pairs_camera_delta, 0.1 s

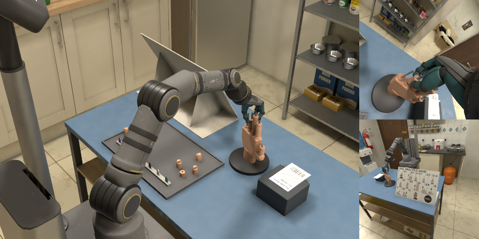R 238 0 1568, 1 81 59, 92 -24 31, 10, tips 13 26 104, 20 49 105, 5 49 105. Base. Camera 1111, 0 -80 -59

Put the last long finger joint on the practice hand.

position x=+0 y=+4 z=+3 grip=-10 thumb thumb_x=+1 thumb_y=+7 thumb_z=-2 index index_x=-1 index_y=-4 index_z=-1 middle middle_x=+0 middle_y=-4 middle_z=-2 | base forward=+0 left=+0 turn_left=+0.0
